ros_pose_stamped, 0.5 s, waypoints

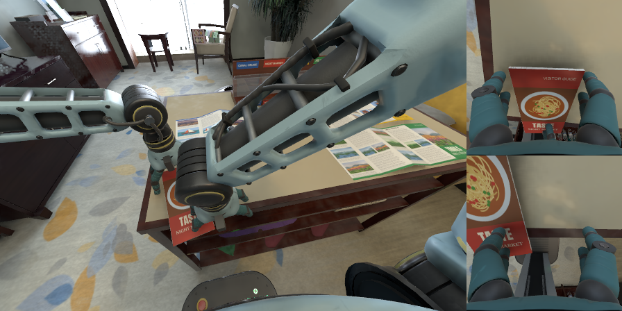R 289 -17 821, 17 -7 -98, 4 -100 8, 112, tips 19 -66 131, 19 66 131, -19 66 131, -19 -67 131. L 412 85 825, 2 -4 -100, 21 -98 4, 112, tips 19 66 131, 19 -66 131, -19 -66 131, -19 66 131. Base. Camera 130 -15 1194, 67 -13 -73, -19 -98 0
right_pose: {position: {x: 0.2886, y: -0.0168, z: 0.8214}, orientation: {x: 0.995, y: 0.025, z: 0.086, w: 0.036}}
right_gripper: {position: 0.1117}
right_thumb: {thumb_x: 0.0186, thumb_y: -0.0662, thumb_z: 0.1310}
right_index: {index_x: 0.0186, index_y: 0.0658, index_z: 0.1312}
right_middle: {middle_x: -0.0186, middle_y: 0.0658, middle_z: 0.1312}
right_ring: {ring_x: -0.0186, ring_y: -0.0669, ring_z: 0.1308}
left_pose: {position: {x: 0.4122, y: 0.0851, z: 0.8250}, orientation: {x: 0.994, y: 0.105, z: 0.007, w: 0.019}}
left_gripper: {position: 0.1117}
left_thumb: {thumb_x: 0.0186, thumb_y: 0.0661, thumb_z: 0.1310}
left_index: {index_x: 0.0186, index_y: -0.0659, index_z: 0.1309}
left_middle: {middle_x: -0.0186, middle_y: -0.0656, middle_z: 0.1307}
left_ring: {ring_x: -0.0186, ring_y: 0.0661, ring_z: 0.1310}
base: {forward: 0.0000, left: 0.0000, turn_left: 0.000}

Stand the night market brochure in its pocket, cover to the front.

right_pose: {position: {x: 0.2886, y: -0.0171, z: 0.8206}, orientation: {x: 0.995, y: 0.025, z: 0.086, w: 0.038}}
right_thumb: {thumb_x: 0.0186, thumb_y: -0.0659, thumb_z: 0.1311}
right_index: {index_x: 0.0186, index_y: 0.0657, index_z: 0.1312}
right_middle: {middle_x: -0.0186, middle_y: 0.0657, middle_z: 0.1312}
right_ring: {ring_x: -0.0186, ring_y: -0.0650, ring_z: 0.1310}
left_pose: {position: {x: 0.4136, y: 0.0853, z: 0.8229}, orientation: {x: 0.994, y: 0.105, z: 0.008, w: 0.018}}
left_gripper: {position: 0.0797}
left_thumb: {thumb_x: 0.0186, thumb_y: 0.0527, thumb_z: 0.1314}
left_index: {index_x: 0.0186, index_y: -0.0530, index_z: 0.1321}
left_middle: {middle_x: -0.0186, middle_y: -0.0516, middle_z: 0.1311}
left_ring: {ring_x: -0.0186, ring_y: 0.0532, ring_z: 0.1314}
base: {forward: -0.0001, left: 0.0002, turn_left: 0.000}
